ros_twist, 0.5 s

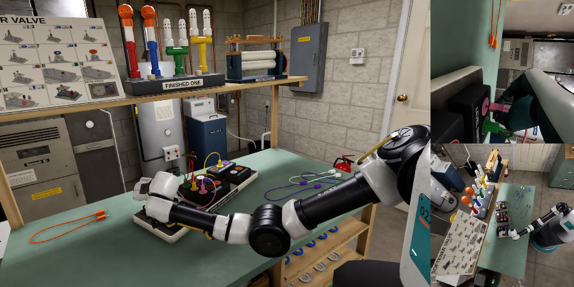R 702 -394 86, 11 -75 -65, 99 8 7, 2, tips 14 35 125, 16 58 126, 7 45 64, -10 43 57, -22 42 52. Base. Camera 284 299 547, 23 -92 -32, -97 -22 -6

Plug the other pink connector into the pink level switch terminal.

twist: {linear: {x: -0.001, y: -0.001, z: -0.007}, angular: {x: 0.00, y: 0.00, z: 0.00}}
gripper: {position: 0.000}
thumb: {thumb_x: 0.007, thumb_y: 0.043, thumb_z: -0.025}
index: {index_x: 0.010, index_y: -0.039, index_z: -0.027}
middle: {middle_x: 0.000, middle_y: 0.000, middle_z: 0.000}
ring: {ring_x: 0.000, ring_y: 0.000, ring_z: 0.000}
little: {little_x: 0.000, little_y: 0.000, little_z: 0.000}
cmd_vel: {linear: {x: 0.000, y: 0.000}, angular: {z: 0.000}}
